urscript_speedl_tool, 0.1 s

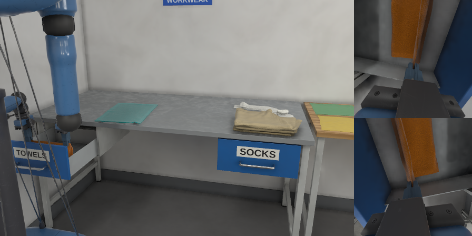R -565 609 1537, -5 99 9, 26 -7 96, 4. L -781 609 1592, 8 100 5, -25 7 -96, 4. Base. Camera 1319, 0 30 96, 100 0 0

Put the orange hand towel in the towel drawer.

speedl(in_tool([-0.003, 0.055, 0.048, 0.00, 0.00, 0.00]), a=5) # right
rq_move(255) # right
speedl(in_tool([-0.014, -0.048, 0.048, 0.00, 0.00, 0.00]), a=5) # left
rq_move(255) # left
set_base([0.000, 0.000, 0.00])
